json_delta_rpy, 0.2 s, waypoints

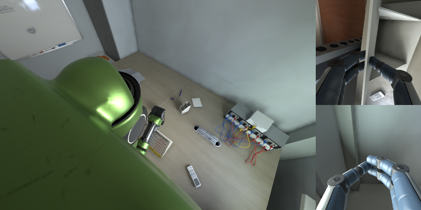R 542 -434 1472, 99 10 13, -8 99 -11, 0, tips 0 -3 144, 12 6 146, -12 5 146. L 256 311 1013, -49 -9 -87, 85 16 -49, 0, tips 0 8 144, 12 -6 146, -12 -6 146. Base. Head 50 55. Camera 79 55 1824, 37 44 -82, 77 -64 0

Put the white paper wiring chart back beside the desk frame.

{"right": {"position": {"x": -0.3, "y": -0.2, "z": 0.0}, "rotation": {"roll": 0.0, "pitch": -0.1, "yaw": 0.0}, "thumb": {"thumb_x": 0.0, "thumb_y": 0.4, "thumb_z": -0.4}, "index": {"index_x": 0.0, "index_y": -1.6, "index_z": -0.7}, "middle": {"middle_x": 0.0, "middle_y": -0.6, "middle_z": -0.3}}, "left": {"position": {"x": 12.3, "y": 2.1, "z": -5.4}, "rotation": {"roll": -0.1, "pitch": -0.1, "yaw": 0.0}, "thumb": {"thumb_x": 0.0, "thumb_y": -18.3, "thumb_z": -9.2}, "index": {"index_x": 0.0, "index_y": 17.7, "index_z": -9.8}, "middle": {"middle_x": 0.0, "middle_y": 17.0, "middle_z": -8.7}}, "base": {"forward": 0.1, "left": 0.0, "turn_left": 0.0}, "head": {"pan": -0.1, "tilt": 0.0}}
